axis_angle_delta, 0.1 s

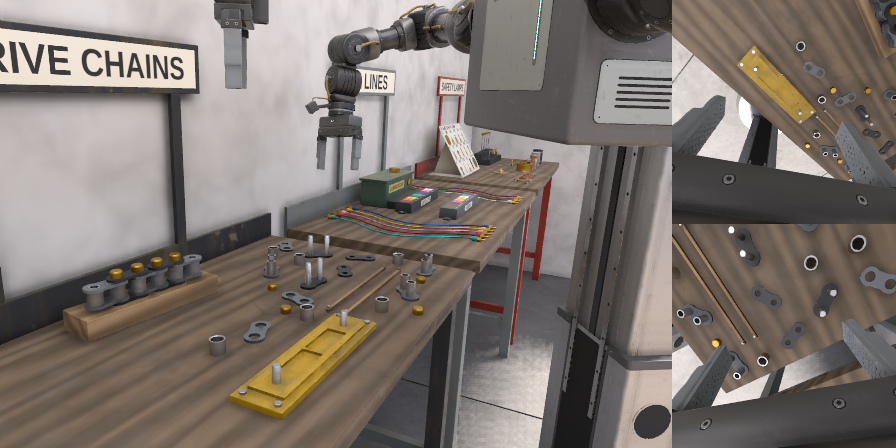R 320 -536 255, 6 19 -98, 62 -78 -11, 110. L 527 -13 449, 0 0 -100, 0 -100 0, 110. Base. Camera 470 760 440, -11 -96 -25, -99 11 3

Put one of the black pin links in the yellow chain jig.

right position: 0.5 4.3 -4.2; rotation: 0.11 -0.10 0.99 16.7
left position: 0.1 0.1 0.0
base: 0.0 0.0 0.0
